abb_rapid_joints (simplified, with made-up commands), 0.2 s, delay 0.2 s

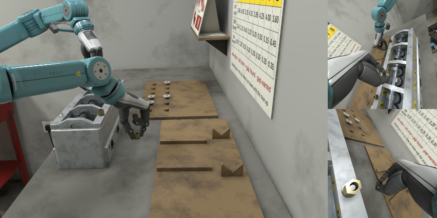R joints 115 23 -107 68 91 -49 23, 695 -106 77, 0 0 -100, 90 43 0, 2, tips 15 35 124, 16 59 125, 7 44 63. L joints 129 41 -100 91 113 -61 -6, 572 136 197, 0 0 -100, -59 81 0, 2, tips 15 -35 124, 16 -59 125, 7 -45 62. Torso joints 205. Base. Camera 701 -809 430, 9 92 -38, 99 -12 -4
T_ROB_R: MoveAbsJ [115.1,22.7,-106.5,67.8,91.1,-48.7,23.1], v10, fine, tool0;
T_ROB_R: g_MoveTo 1.6;
T_ROB_R: Set_thumb [15.3,35.2,124.1];
T_ROB_R: Set_index [15.7,59.4,125.1];
T_ROB_R: Set_middle [6.7,44.2,63.2];
T_ROB_L: MoveAbsJ [129.3,41.4,-100.0,90.6,113.4,-60.6,-6.1], v10, fine, tool0;
T_ROB_L: g_MoveTo 2.2;
T_ROB_L: Set_thumb [15.2,-34.8,124.0];
T_ROB_L: Set_index [15.7,-58.8,125.4];
T_ROB_L: Set_middle [6.6,-45.1,62.5];
Set_torso [204.6];
Set_base [0.0,0.0,0.0];

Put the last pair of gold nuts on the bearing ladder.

T_ROB_R: MoveAbsJ [117.0,22.6,-104.7,66.9,92.6,-51.7,21.6], v150, fine, tool0;
T_ROB_R: g_MoveTo 0.2;
T_ROB_R: Set_thumb [16.1,44.8,121.3];
T_ROB_R: Set_index [16.6,51.3,122.5];
T_ROB_R: Set_middle [6.6,44.2,63.1];
T_ROB_L: MoveAbsJ [130.2,43.0,-101.1,93.2,111.4,-59.8,-1.9], v60, fine, tool0;
T_ROB_L: g_MoveTo 0.2;
T_ROB_L: Set_thumb [16.2,-45.0,121.1];
T_ROB_L: Set_index [17.6,-48.6,122.3];
T_ROB_L: Set_middle [6.6,-44.5,63.1];
Set_base [-0.1,-0.1,0.0];
